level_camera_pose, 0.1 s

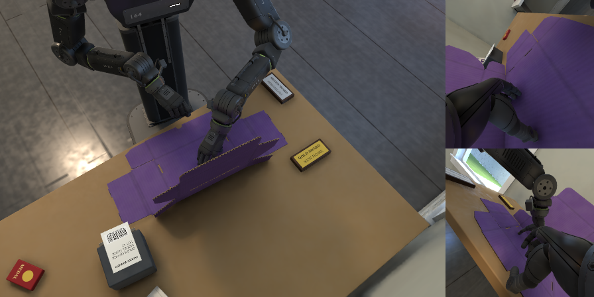R -126 988 654, 23 96 -17, 75 -29 -59, 25, tips 13 13 91, 13 65 92, 5 37 63, -8 34 56, -18 33 50. L -26 1023 511, 14 98 -15, 68 2 73, 70, tips 13 2 105, 18 -80 106, 3 -81 105, -11 -81 102, -23 -82 89. Base. Camera 1038, 1 88 47, 100 -1 0
R469747413523596483575471441025t500500500i500500500m500500500r500500500l500500500 L494756378514598485568502573070t500500500i500500500m500500500r500500500l500500500 B500500500

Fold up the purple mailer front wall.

Rt500501499 L494757382515598486570500572071t500501499i499499499
